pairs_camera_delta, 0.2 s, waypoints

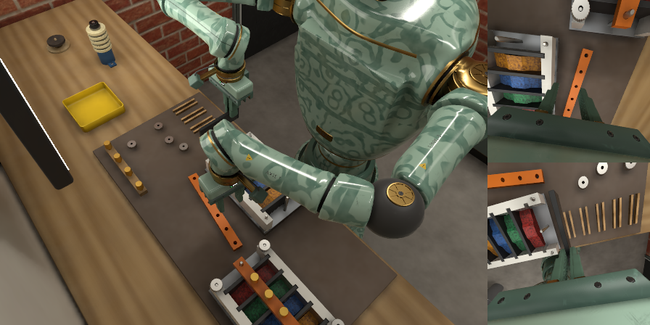R -32 -133 889, -1 56 83, -64 -64 43, 7. L -32 88 787, 1 57 82, -84 45 -31, 38. Base. Camera 1597, 1 -57 -82

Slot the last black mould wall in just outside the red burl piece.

R: position x=+30 y=+30 z=-25 rotation rx=-0.4 ry=+0.3 rz=-0.1 grip=-7 | L: position x=-32 y=-9 z=+14 rotation rx=+0.0 ry=-0.1 rz=+1.1 | base forward=+0 left=+0 turn_left=+0.0
